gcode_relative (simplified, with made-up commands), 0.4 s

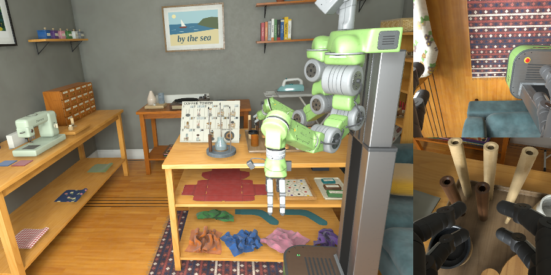R 349 -722 114, 25 -72 -65, -94 -33 0, 34, tips 19 -25 146, 18 25 146, -18 25 147, -18 -24 147. L 325 475 174, 1 0 -100, 0 -100 0, 126, tips 18 74 147, 18 -74 147, -18 -74 147, -18 74 147. Base. Camera 394 1386 685, 15 -94 -31, -99 -14 -5

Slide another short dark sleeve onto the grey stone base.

T1 G91 G1 X0.6 Y-1.1 Z-1.0 A0.0 B0.0 C0.0 S33.5
